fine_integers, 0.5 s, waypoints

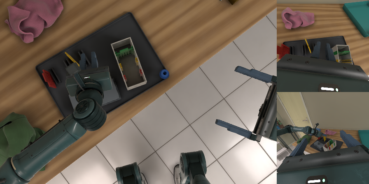R 418 -151 326, 54 84 -7, 84 -54 2, 110. L 601 155 124, 77 -3 -64, -3 -100 1, 18. Base. Camera 431 53 968, 6 -2 -100, -20 -98 1
41824,-15107,32604,-16738,-9426,-15801,11000,60085,15501,12447,28268,-280,13193,1820,0,0,0

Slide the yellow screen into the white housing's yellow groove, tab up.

41828,-15111,32607,-16737,-9427,-15802,11000,59634,19656,11621,29597,8774,13635,1820,2,-3,0
